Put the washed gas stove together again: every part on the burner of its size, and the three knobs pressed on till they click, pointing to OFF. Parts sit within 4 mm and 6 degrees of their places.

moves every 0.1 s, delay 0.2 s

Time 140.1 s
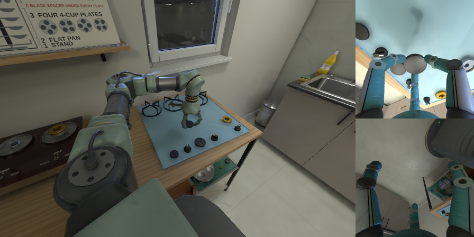C540 R612565217500600500437500577142t500418647i571541647m429541647e616531152 L510618377497600502458497591046t500532646i526485646m473485646e446558361 E550540

L404493495503484502500
L405492495503483503500
L405492495503483503500
L405492495503482503500
L405492495504482503500e443495443
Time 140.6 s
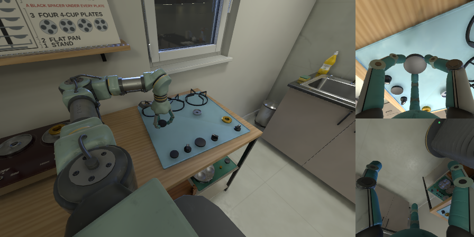C540 R612565218500600500437500577142t500418647i571541647m429541647e617531152 L474616376494600505440493580046t500531646i526485646m473485646e415556348 E550540

L405492495504483502500e448498441
L405492495504483502500
L404492495504483502500
L404493495504483502500
L404493495505483502500
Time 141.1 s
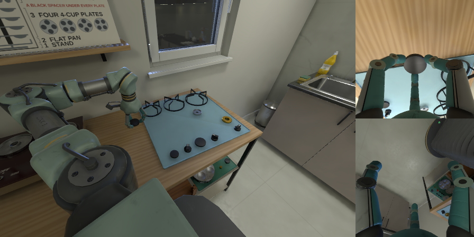C540 R612565218500600500437500577142t500418647i571541647m429541647e617531152 L439613375490599508424488564046t500531646i526485646m473485646e394554326 E550540

L404492495505484502500i483508494m517510494e477498450
L405492495505485502500
L405492495504486502500
L405492495504487501500
L409492495503489501500
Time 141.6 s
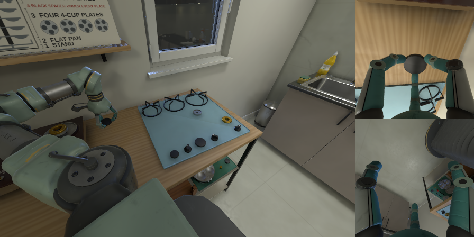C540 R612565218500600500437500577142t500418647i571541647m429541647e617531153 L403611375486598511413483546046t500531646i526485646m473485646e383553306 E550540

L414493495503490501500e495500482
L424493495503491501500e497502489
L436493496503493501500
L451494496502494501500
L464496497
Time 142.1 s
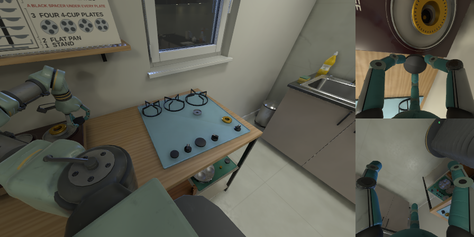C540 R612565218500600500437500577142t500418647i571541647m429541647e617531153 L371609374484598512407481532046t500531646i526485646m472485646e380552296 E550540

L477498498
L487499498
Lt500488496i484509493m518509492
hold
hold
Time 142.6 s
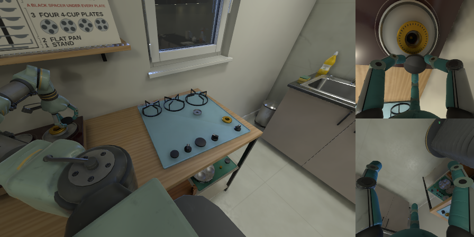C540 R612565218500600500437500577142t500418647i571541647m429541647e617531153 L359608373483598513406480528046t500531646i526485646m473485646e380552296 E550540

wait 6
L501498498
hold
hold
hold
hold
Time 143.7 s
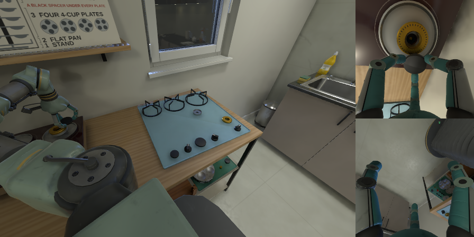C540 R612565218500600500437500577142t500418647i571541647m429541647e617531153 L359608373483598513406480528046t500532646i526485646m473485646e380552296 E550540

L496498495498499498500
L491498491495499497500
L482498484493499495500
L476499479492500494500
L475499478
L480500481496500497500
L487501487
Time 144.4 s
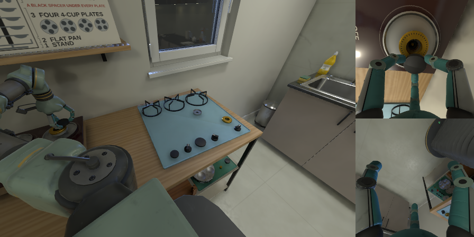C540 R612565218500600500437500577142t500418647i571541647m429541647e617531153 L355608370487599507405485528046t500532646i526485646m473485646e380550297 E550540

L494502493499500500500
L497503497m517510493
L500504498
L501503498
L502502498
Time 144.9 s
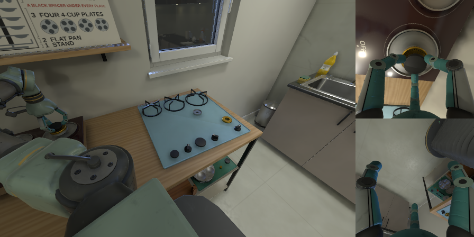C540 R612565218500600500437500577142t500418647i571541647m429541647e617531153 L350609365489599503405489529046t500532646i526485646m473485646e380549297 E550540

L502501498
L502500498
L501500498499500497500
L499500498498500494500
L498500499497500491500
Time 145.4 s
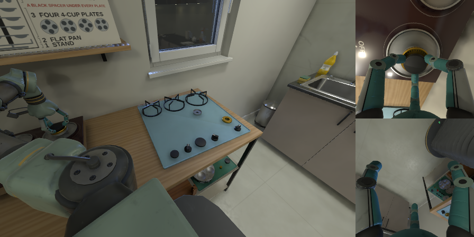C540 R612565218500600500437500577142t500418647i571541647m429541647e617531153 L350611365489599503405488529046t500532646i526485646m473485646e380550297 E550540

L497500500497500490500
L497499500498500492500
hold
hold
hold
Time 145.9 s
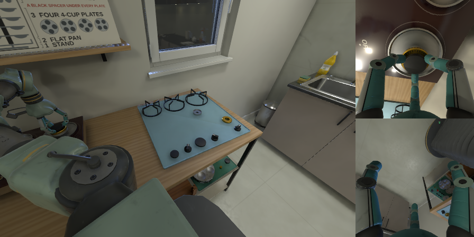C540 R612565218500600500437500577142t500418647i571541647m429541647e617531153 L350611365499600500404499529046t500532646i526485646m473485646e382550302 E550540

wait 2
L500499498t500494498i492505497m509505497
Lt500501500i499500500m501500500
Lt500502500i501499500m499499500
Lt500503500i502499500m498499500
Lt500503500i503498500m497498500
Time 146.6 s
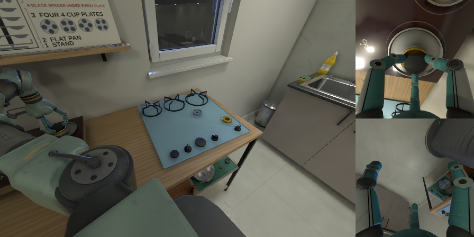C540 R612565218500600500437500577142t500418647i571541647m429541647e617531153 L350611365500600500404500529047t500533646i527485646m472485646e382550303 E550540

Lt500502500
hold
Lm498499500
L500497498t500502500i505497500m497498500
L500495498i506496501
L502492495m498498501
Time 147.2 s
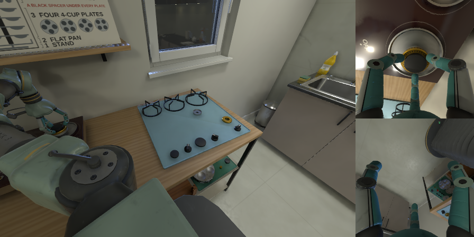C540 R612565218500600500437500577142t500418647i571541647m429541647e617531153 L350611365500600500404501529054t500536646i530484646m469483646e382550303 E550540

L505490491t500501501i502498501
L509490486t500508500i505497500m494496500e494497480
L513492481500501500500m494496500e492500474
L517495479500503500500t500506500m495497500e492501471
L519498478500504500500
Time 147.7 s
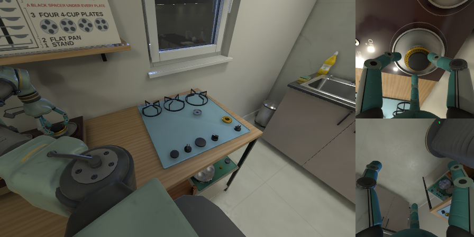C540 R612565218500600500437500577142t500418647i571541647m429541647e617531153 L351609363500600500404500529067t500542647i536479647m464479646e381549300 E550540

L521498479500505500500i501499500
L523497481500506500500
L524496482500507499500
L525494484500507499500
L526492485500508499500
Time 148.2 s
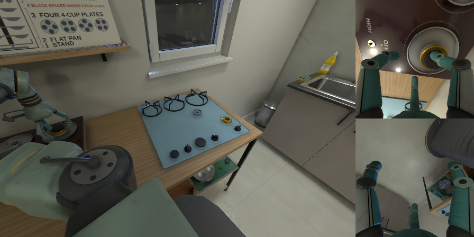C540 R612565218500600500437500577142t500418647i571541647m429541647e617531153 L359608356500600500406500535075t500546647i539477646m461477647e378549289 E550540

L530489486500509500500
L539489486500510500500
L553492486500510500500e499499482
L567497486500511499500e498507486
L579503489500511499500
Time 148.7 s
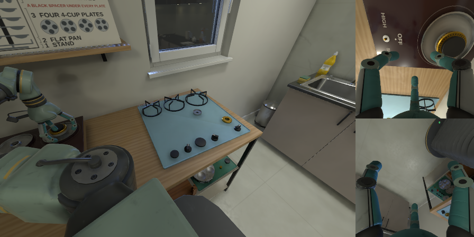C540 R612565218500600500437500577142t500418647i571541647m429541647e617531153 L370606350500600500411500545075t500546647i539477646m461477647e378547281 E550540

L586506492500511499500
L590509496500512499500
L591510500500512500500e503517534
L592511503500512499500
L591511508500512499500
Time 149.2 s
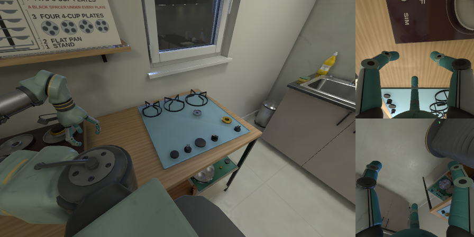C539 R612566218500600500437500577142t500418647i571541647m429541647e617532153 L400608348500600500418500557075t500546647i539477646m461477647e377550280 E550540

L590510512500512499500
L590510516500512499500e524512579
Re500500500 L589510519500512499500e533512584
L590510520500512499500e540510585
L590510517500512500500e549506585
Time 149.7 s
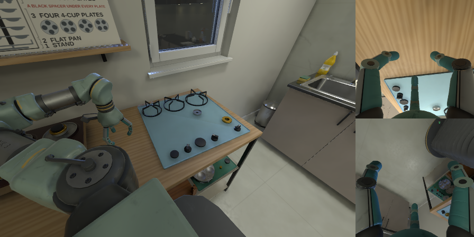C540 R612565218500600500437500577142t500418647i571541647m429541647e617531153 L434612352500600500428500569075t500546647i539477646m461477647e381555301 E550540

L591510512500511500500e557502582
L592510506501511500500
L592509503501510499500
L592509503501510499500
L591510504500509499500
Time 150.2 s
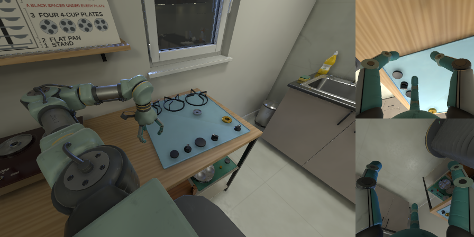C540 R612565218500600500437500577142t500418647i571541647m429541647e617531152 L468616357499600500439500579075t500546647i539477646m461477647e399557333 E550540

L591511506500509499500
L589511506500508499500e588499546
L585511506500507499500e586499536
L577510504500506500500
L567509503500505500500
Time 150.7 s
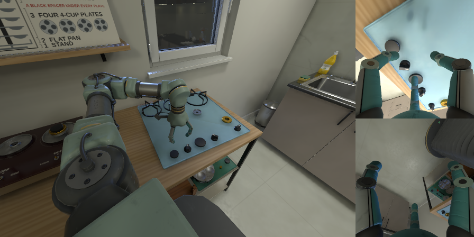C540 R612565218500600500437500577142t500418647i571541647m429541647e616531152 L502621359500600500449500586075t500546647i539477646m461477647e429556355 E550540

L554508501
L541506500501503499500
L528504499
L517502499
hold
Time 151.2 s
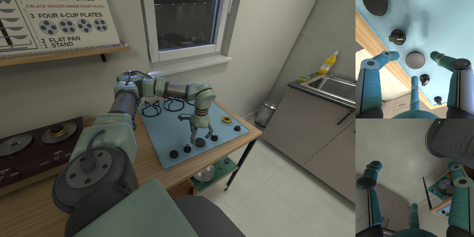C540 R612565217500600500437500577142t500418647i571541647m429541647e616531152 L525625360499600500454500589075t500546647i539477646m461477647e454557363 E550540

hold
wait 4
L499499500
L498499500
hold
hold
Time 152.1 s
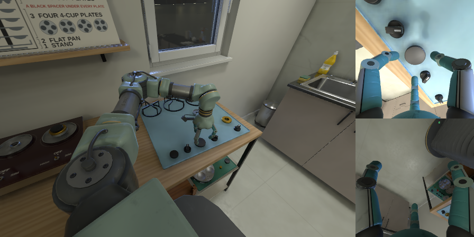C540 R612565217500600500437500577142t500418647i571541647m429541647e616531152 L528625361500600500454500589075t500546647i539477646m461477647e458558364 E550540

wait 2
L499503500
L499507500499500500500
L498515500
L498521500
L499523500
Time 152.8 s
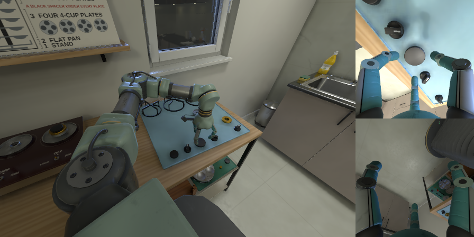C540 R612565218500600500437500577142t500418647i571541647m429541647e616531152 L528626361500600500454500589075t500546647i539477646m461477647e458558364 E550540

L499522500t500496500i497502500m504502500
L499517499t500495500i496503500
L499511499t500495500m504502500
Lt500496499i495503499m505503499
Lt500499500i499501500m501501500
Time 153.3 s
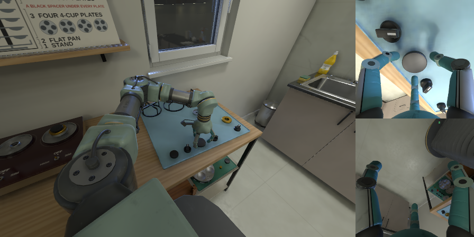C540 R612565218500600500437500577142t500418647i571541647m429541647e616531152 L528634361500600499454501589070t500543647i538478646m463479647e458562363 E550540

hold
Lt500497500i497501500m503502500
Lt500495500i496502500m504502500
hold
Lt500495500i496502500m499500500
Lt500498500i498501500m503502500
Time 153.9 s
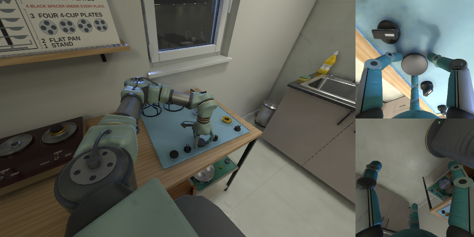C540 R612565217500600500437500577142t500418647i571541647m429541647e616531152 L528636361500600499454501589060t500538646i533481646m467481646e458563363 E550540

Lt500493498i491505497m510506497
Lt500488496i484509495m518510494
Lt500486496i482511494m519511493
Lt500487496
hold
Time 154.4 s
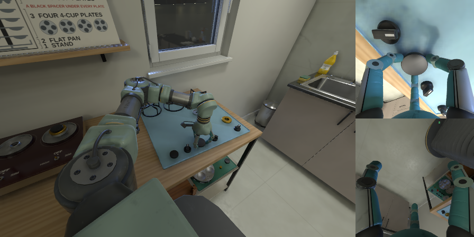C540 R612565217500600500437500577142t500418647i571541647m429541647e616531152 L528636361500600499454501589054t500534646i530482646m469482646e458563363 E550540

Li483509494
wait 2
L499494499
L498489500
L494478502
L487468506501499500500
L472461514502496501500
L456459522504492502500
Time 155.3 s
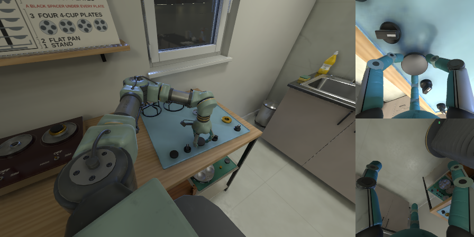C540 R612565217500600500437500577142t500418647i571541647m429541647e616531152 L527633361500600499454501589054t500534646i530483646m469482646e458562363 E550540

L440461531507486503500
L430464536510481503500
L425467539512477503500
L425469539513476503500
L431472536512479503500
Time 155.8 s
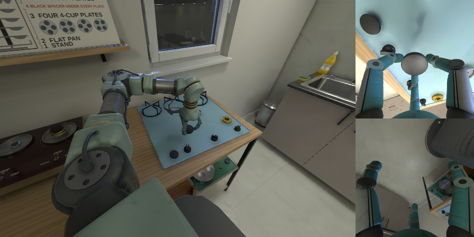C540 R612565217500600500437500577142t500418647i571541647m429541647e616531152 L509619371497600507442493581054t500534646i530483646m469482646e443555361 E550540

L440476531510484502500
L456482522506490501500
L471488514
L485493507
L493496502501499501500
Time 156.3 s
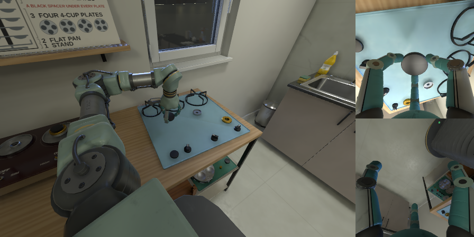C540 R612565218500600500437500577142t500418647i571541647m429541647e617531152 L486610384492598518426482564054t500534646i530483646m469482646e424554353 E550540

L498497500
hold
hold
hold
hold
hold
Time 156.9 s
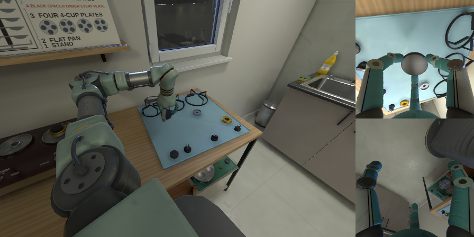C540 R612565218500600500437500577142t500418647i571541647m429541647e617531152 L483609386491598519425481563054t500534646i530483646m469482646e422554352 E550540

hold
L500498498
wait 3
L500498499 B499500501
B492502508
B478505520
B462508535
B449510547
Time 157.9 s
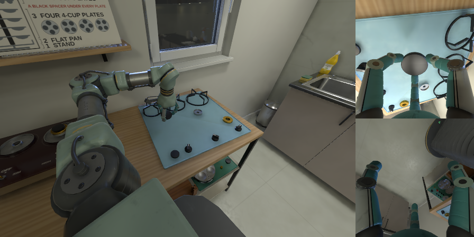C540 R611566217499600500437500577142t500418647i571541647m429541647e615531151 L483609385491598519425481563054t500534646i530483646m469482646e422554352 E550540

B441511555
B437512557
B440511555
B449510548
B462507537
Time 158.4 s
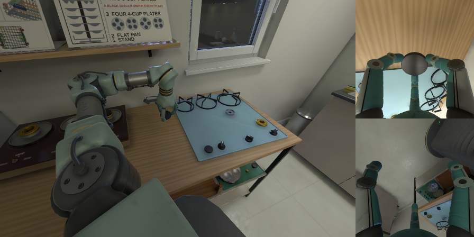C540 R611565217500600500437500577142t500418647i571541647m429541647e619531150 L483609385492598519425481563054t500534646i530483646m469482646e428555354 E550540

Li482508494m518510494 B477505522
B489503511
B489508512
B479516524
B464526539
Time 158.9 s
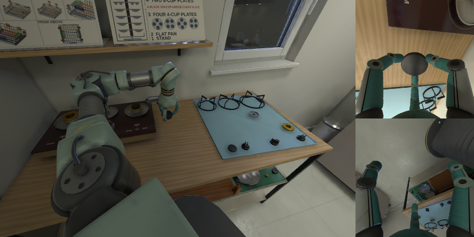C539 R613565218500600500437500577142t500418647i571541647m429541647e618532153 L485608386491598519425481563054t500534646i530482646m469482646e424554353 E551540

B454532550
B447535556
B447535556
B451533552
B460528543
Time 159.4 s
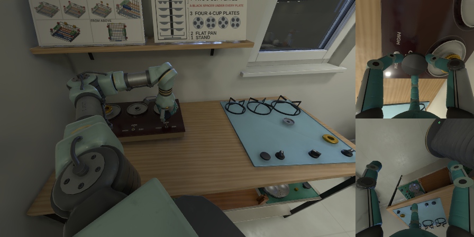C540 R611564217501600500436501577142t500418647i571541647m429541647e619531149 L483609385492598519425481563054t500534646i530482646m469482646e427555352 E550540

B472519532
B486510517
hold
hold
hold
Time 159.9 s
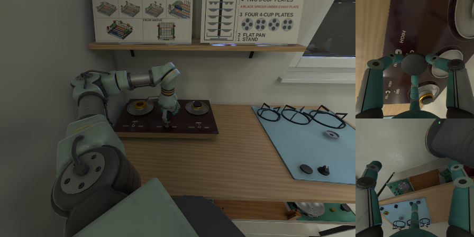C540 R613565217500600500437500577142t500418647i571541647m429541647e619532152 L485609385492598519425481563054t500534646i530482646m469482646e425554352 E551540

hold
Li483510494m519509494
hold
hold
hold
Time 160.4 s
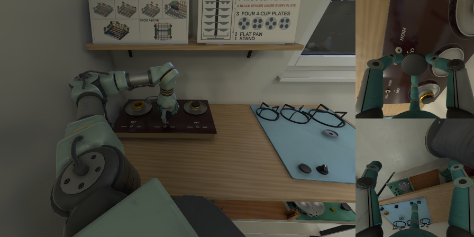C540 R611565218500600500437500577142t500418647i571541647m429541647e616531152 L483609385491598519425481563054t500534646i530482646m469482646e422554352 E550540

hold
hold
hold
hold
L493498505
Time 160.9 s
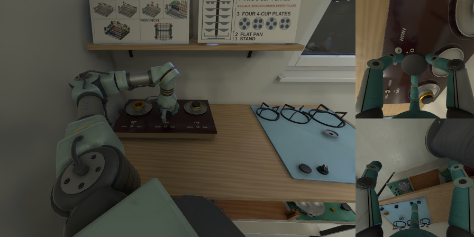C540 R612565218500600500437500577142t500418647i571541647m429541647e616531152 L484609386491598519425481563054t500534646i530483646m470482646e422554352 E550540

L487497514
L475497529
L463496542i482508494
L453496553
L447496559
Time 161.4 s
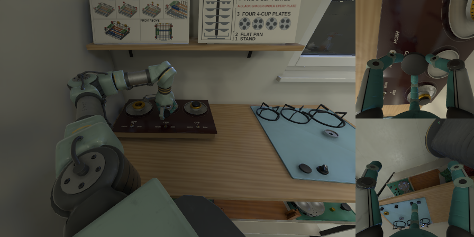C540 R612565218500600500437500577142t500418647i571541647m429541647e616531152 L480609391491598519425481563054t500534646i530483646m470482646e421555351 E550540

L447497559501500500500
L450498555
L458499547
L465499539
L474499530
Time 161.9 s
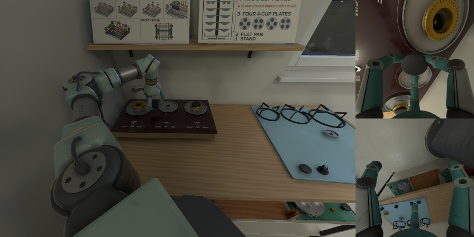C540 R612565218500600500437500577142t500418647i571541647m429541647e617531152 L461608412492598519425482563054t500534646i530482646m470482646e418555349 E550540

L480499521501501500500
L488499512
L493499506
hold
L499498500501500501500
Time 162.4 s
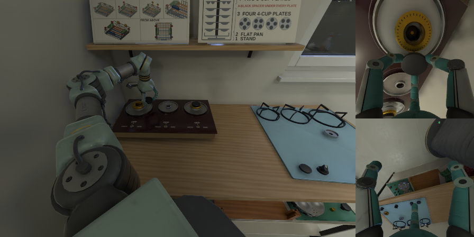C540 R612565218500600500437500577142t500418647i571541647m429541647e617531152 L452609422492598519425481564054t500534646i530482646m470482646e420555351 E550540

hold
hold
Lm518511493
hold
hold
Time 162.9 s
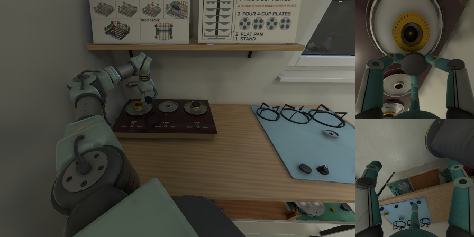C540 R612565218500600500437500577142t500418647i571541647m429541647e617531152 L452609423491598520425480564054t500534646i530482646m470482646e421555351 E550540

L496497497498500499500
L491497496496500499500
L482497494493499499500
L474498491491499500500
L469498490491499500500
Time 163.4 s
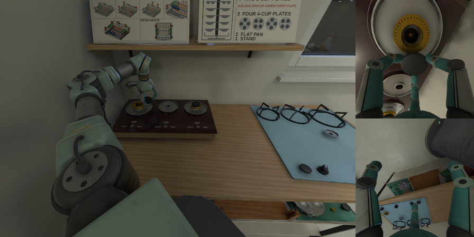C540 R612565218500600500437500577142t500418647i571541647m429541647e617531152 L451609423492598518425482564054t500534646i530482646m469482646e421555351 E550540

L467498489493500500500
L472498490495500500500
L479499492
L488500494
L494502497m519509493
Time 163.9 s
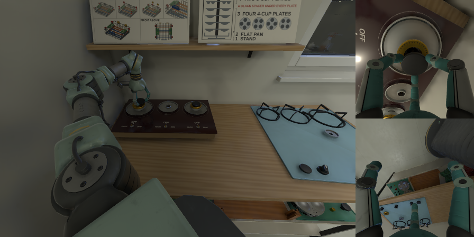C540 R612565218500600500437500577142t500418647i571541647m429541647e617531152 L440609419492599508425489565054t500534646i530482646m469482646e419555350 E550540

L498503498
L499504498
L501503498
L502502497
L502500497
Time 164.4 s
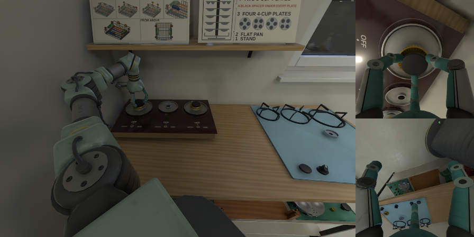C540 R612565218500600500437500577142t500418647i571541647m429541647e617531152 L438611419491599507425489565054t500534646i530482646m469482646e417555349 E550540

L502500496
L501500497498500498500
L499500499496500495500
L498500500494500493500
L497500501493500492500
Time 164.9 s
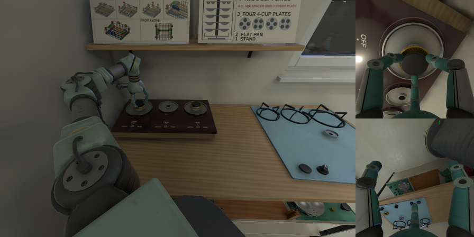C540 R612565218500600500437500577142t500418647i571541647m429541647e617531152 L438611418492599507425490565054t500534646i530483646m469483646e417556349 E550540

hold
hold
hold
hold
hold
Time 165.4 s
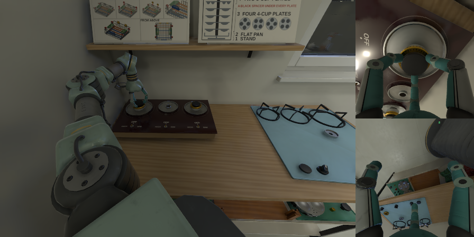C540 R612565218500600500437500577142t500418647i571541647m429541647e617531152 L438612419500600500424500565054t500534646i530482646m470482646e420555350 E550540

L500499498t500490497i487507496m514507496
Lt500497499i495502499m505503499
Lt500501500i501500500m499500500
Lt500502500i502499500m498499500
L500499499t500503500i503498500m497498500
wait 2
Lm498498500
Lt500504500i505497500m495497500
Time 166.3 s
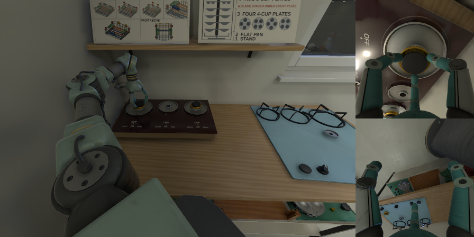C540 R612565218500600500437500577142t500418647i571541647m429541647e617531152 L438612419500600500424500565060t500538646i533481646m467481646e420555351 E550540

L500496498i506496501m494496501
L500493496t500504500i506496501m494497501
L500490491i502499501m498499501
L500489485500501499500t500504500i502499500m498499500
L500491478500503500500
L500493473500504500500m499500500
